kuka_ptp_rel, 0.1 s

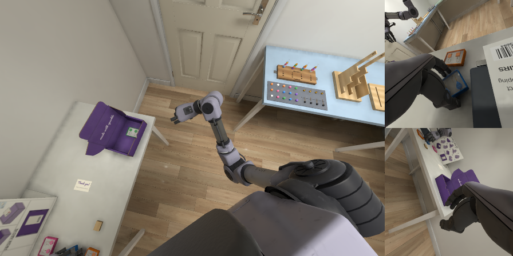R joints 6 -4 120 44 -96 -74, 463 -107 943, 36 20 -91, 7 97 24, 38, tips 16 20 124, 23 73 125, 5 73 125, -11 40 66, -27 38 59. L joints -10 64 49 100 -95 -141, 167 668 816, 0 0 -100, 13 99 0, 71, tips 15 -4 125, 24 -89 126, 5 -89 126, -11 -40 66, -27 -38 59. Torso joints 578. Base. Camera 205 -27 1583, 27 -16 -95, -52 -86 0

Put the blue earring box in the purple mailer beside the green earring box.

L: GRIP(64.3)
L: SET_thumb({thumb_x 0.0, thumb_y -3.0, thumb_z 0.0})
L: SET_index({index_x -0.3, index_y 4.1, index_z 0.0})
L: SET_middle({middle_x 0.0, middle_y 3.0, middle_z 0.0})
